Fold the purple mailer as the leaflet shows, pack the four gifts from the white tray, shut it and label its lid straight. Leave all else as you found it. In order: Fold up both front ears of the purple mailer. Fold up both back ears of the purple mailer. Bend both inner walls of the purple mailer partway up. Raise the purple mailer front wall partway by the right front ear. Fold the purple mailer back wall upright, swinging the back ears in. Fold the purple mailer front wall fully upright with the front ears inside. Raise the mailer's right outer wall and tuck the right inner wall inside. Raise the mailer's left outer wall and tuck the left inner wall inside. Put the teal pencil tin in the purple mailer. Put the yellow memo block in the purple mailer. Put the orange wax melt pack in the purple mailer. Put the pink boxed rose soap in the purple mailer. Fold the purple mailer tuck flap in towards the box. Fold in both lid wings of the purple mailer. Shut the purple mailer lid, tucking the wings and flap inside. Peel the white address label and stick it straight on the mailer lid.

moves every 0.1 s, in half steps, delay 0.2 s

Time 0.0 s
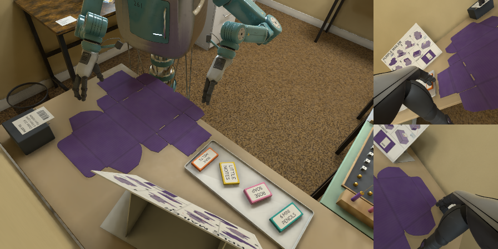C550 R424666428500600500461500408096t515488623i521606624m504606625e402653507 L534663430500600500539500592096t515512623i521394624m504394625e595635500

hold
B500503498
B498512492
B497524484
B495536476
B494546470
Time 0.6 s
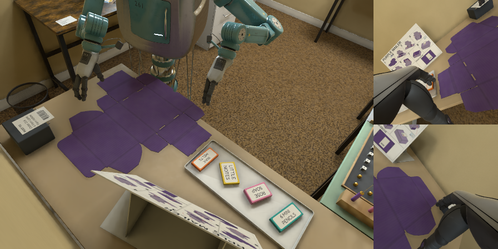C550 R425666428500600500459500409096t515488623i521606624m504606625e404653507 L535663428500600500541500591096t515512623i521394624m504394625e596635499

B494554465
B494559461
B493562459
B493563459
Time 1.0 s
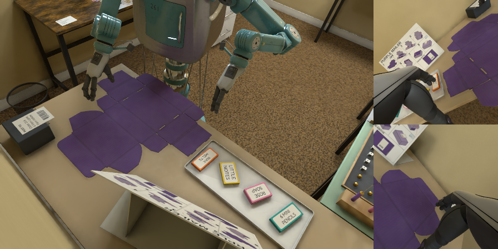C550 R435666428500600500451500413096t515488623i521606624m504606625e419653508 L544663417500600500549500587096t515512623i521394624m504394625e610635483

B493561460
B494557462
B495550467
B495541472
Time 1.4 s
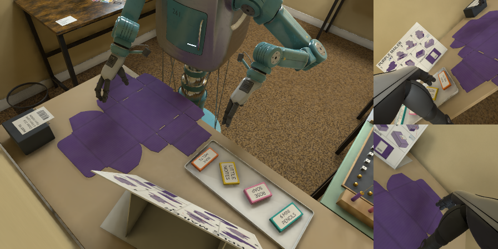C550 R447666426500600500440500420096t515488623i521606624m504606625e442653508 L555663401500600500560500580096t515512623i521394624m504394625e628635459

B496531479
B498520487
B499509494
hold
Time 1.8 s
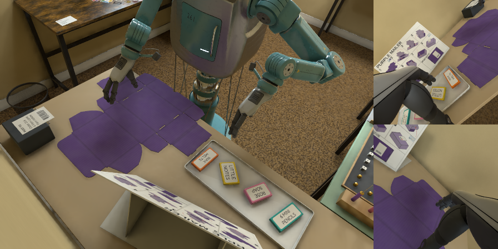C550 R454666424500600500434500425096t515488623i521606624m504606625e457653506 L559663391500600500566500575096t515512623i521394624m504394625e638635440

hold
hold
hold
hold
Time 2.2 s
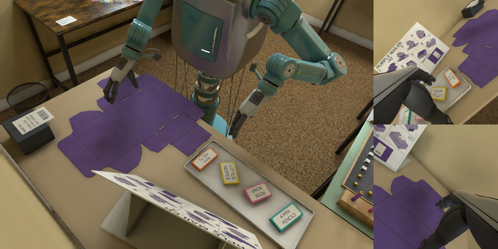C550 R454666424500600500434500425096t515488623i521606624m504606625e459653505 L559663391500600500567500575096t515512623i521394624m504394625e639635438

hold
R500502524496486501500t500502501i500498501m500498500e477510534 L489504510499514504500t500498501i500502501m500502500
R502504548492470499500t500507501i500493501m500492500e463520569 L477508520499530508500t500493501i500507501m500508500
R502506562490464500500t500511501i500489501m500488500 L472508529498536511500t500489501i500511501m500512500
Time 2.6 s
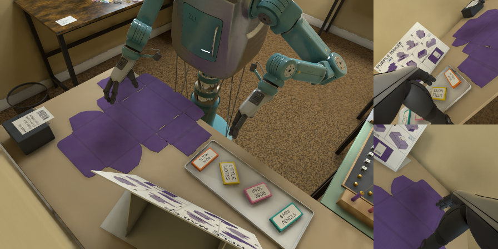C550 R454666424500600500434500424096t515488623i521606624m504606625e459653505 L559663391500600500567500574096t515512623i521394624m504394625e639635438

R502506560488464500500t500512500i500487500m500488500 L473506533498536512500t500487500i500513500m500512500
R504506558488464500500t500512500i500489500m500488500 L473508535498536512500t500488500i500511500m500512500
R502506559490464500500t500512500i500489500m500488500 L471508535500536510500t500488500i500511500m500512500
R502506560490464500500t500514500i500488500m500488500 L471508533500536510500t500486500i500512500m500512500
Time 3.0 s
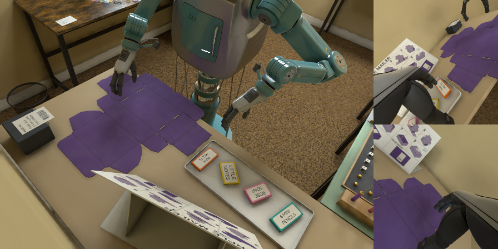C550 R455667438501600490459492409074t515502624i521590625m504592625e451658526 L552665398491600499585508551073t515497624i521410625m504408625e640635442

R502506560490464500500t500513500i500489500m500488500 L472508529500536512500t500487500i500512500m500512500
R502506559490462500500t500511500i500488500m500488500 L472508529498536512500t500489500i500512500m500512500
R502506559490462500500t500510500i500488500m500488500 L473508531498536511500t500491500i500512500m500512500
R502506559490464500500t500509500i500489500m500489500 L473508531498536511500t500491500i500511500m500511500
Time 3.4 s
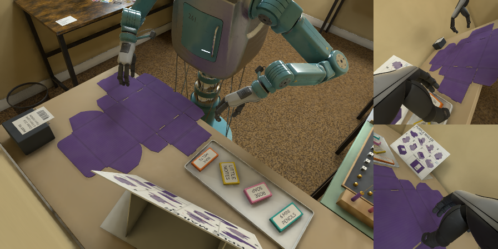C550 R455668449504599484481485403047t515516624i521578626m504579625e447658541 L547666404484599502594515530047t515484624i521422626m504421625e641634441

R502506559490464500500t500508500i500494500m500495500 L473508531500536510500t500492500i500506500m500505500
R502506559490464500500t500503500i500497500m500496500 L472508529500536510500t500497500i500503500m500504500
R502506559490464500500t500503500 L472508529500536510500t500497500
R502506559490464500500t500502499i500497499m500498499 L472508529498536512500t500498499i500503499m500502499
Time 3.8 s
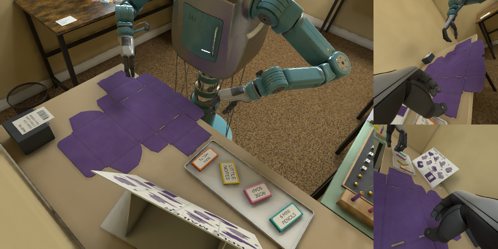C550 R456669461508597478508477403026t515526624i521566626m504567625e441652560 L541668410478597506597522505026t515474624i521434626m504433625e640633437

R502508559490464500500t500501500i500499500m500499500 L473508531498536512500t500499500i500501500m500501500
R502508559490464500500t500501500 L473510531500536510500t500499500
R502510559490464500500 L470514529500536510500i500499500
R501518557490464500500 L470524529498536511500
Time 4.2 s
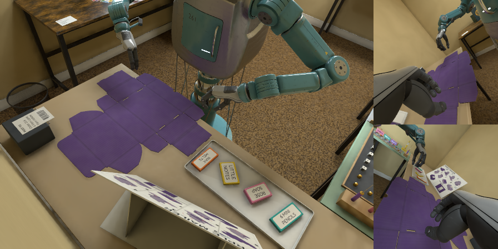C550 R457670473514595473533470410022t515528624i521565625m504565625e437640576 L535670417472595511593530479022t515472624i521436625m504435625e637633431

R503532554490464500500 L471536531498536511500
R505554540492472499500 L476554526499528508500
R508566521496482499500 L483564517501518506500
R506546509 L491546510
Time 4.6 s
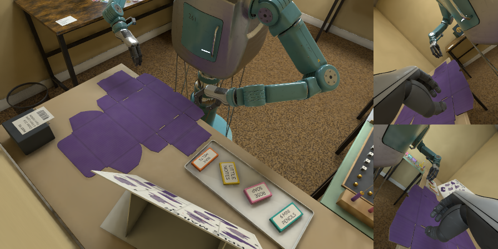C550 R457676485521593471553464424022t515528624i521565626m504565625e437631585 L528676423469593518582536456022t515472624i521435625m504435625e629639427

R503518504
hold
hold
hold
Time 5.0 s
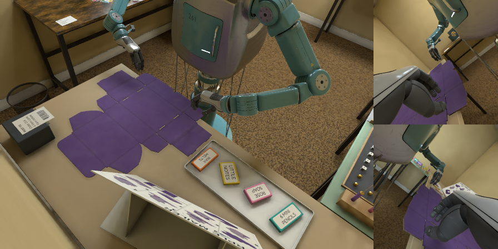C550 R458683486523593471557463427022t515528624i521565626m504565625e440635585 L527683425468593520579538451022t515472624i521435625m504435625e625645428

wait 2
Le507478479
Le512456460
R500500500498500500500 L500500498e511446454
Le505448457
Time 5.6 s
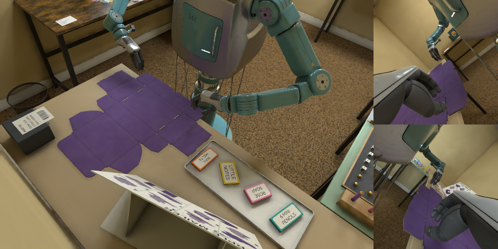C550 R458683486523593471557463427022t515528624i521565626m504565625e440635585 L527683425468593520579538452022t515472624i521435625m504435625e625643427

Le502452461
Le499460468
hold
hold
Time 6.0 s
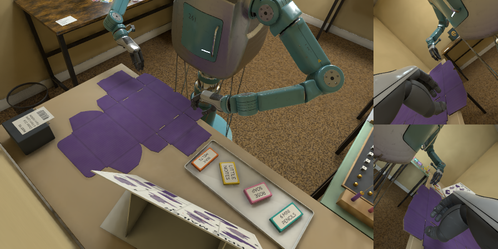C550 R458683486523593470557462427022t515528624i521565626m504565625e440635585 L527683425468593520579537451022t515472624i521435625m504435625e627632418

R500504498 L500504500
R499520496 L497522496
R497538492 L495540495
R497542492 L493542495
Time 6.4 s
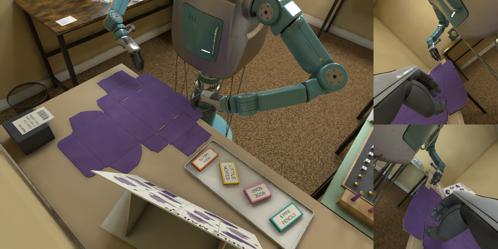C550 R458684486523593470557462427022t515528624i521565626m504565625e440635585 L527684425468593520579538452022t515472624i521435625m504435625e627630416

R499536494 L495534497
R501526496 L498524498
R502516498 L498516502
R502508500 L498508502
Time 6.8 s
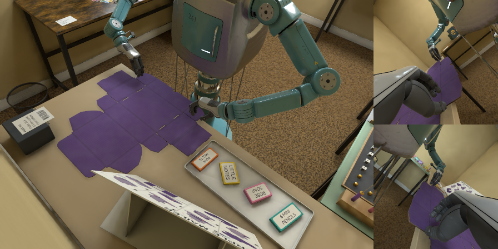C550 R458691485523593470557462427022t515528624i521565626m504565625e442640583 L526691424468593520579538452022t515472624i521435625m504435625e624636418

hold
hold
R504502501 L499502504500502500500
R509502503t500498501 L499500508t500502501
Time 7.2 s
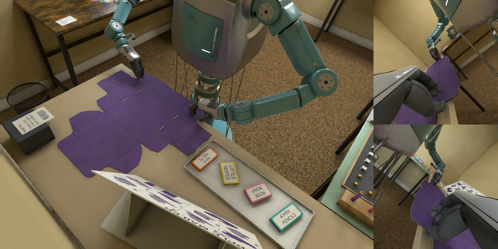C550 R458693485523593470557462427021t515530624i521565626m504565625e443641582 L525693424468593520579537451021t515471624i521435625m504435625e623637418

R510502500 L496502511e499496496
R512502496 L494502511t500502501e497500496
R513502492t501497501 L491502510
R511504492 L491504510t501502500
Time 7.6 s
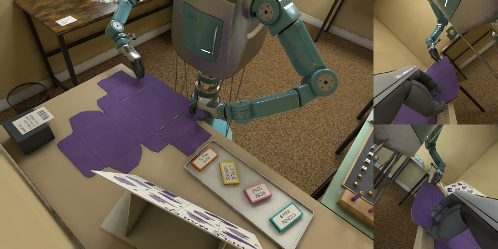C550 R459693485523593470557462427021t514529624i521565626m504565625e443641583 L525693426468593520579537451021t515471624i521435625m504435625e623637418

R509506494t502499500 L493506507
R506506497 L495506505
R504504497t503501500 L497502505
R504500497t503502500 L497498505t502498500
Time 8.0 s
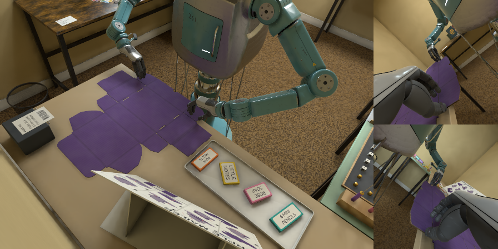C550 R460692484522593470557463427024t514526625i521565626m504565625e443642582 L524693427469593519579537451024t514474625i521435625m504435625e623637417

R506492497t503503500 L497492505
R506484497 L497484505t502496500
R506474497497500496500t502505499 L496474503503500504500
R506468497495500495500t502507499 L495468505505500507500t502493499
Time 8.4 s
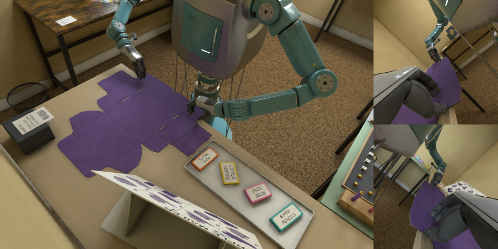C550 R461692483523593471558463427026t515524625i521565626m504565625e443642582 L524692427469593520579537451026t515476625i521435625m504435625e623637417

R509464492490500491500t502508499 L491464510506500511500t502492499
R514460489488500490500t502509498 L488460512508500513500t502490498
R520462485488500490500t502511498 L483460517508500513500t502489498
R520468485488500490500t502513497 L481468517508500513500t502487498
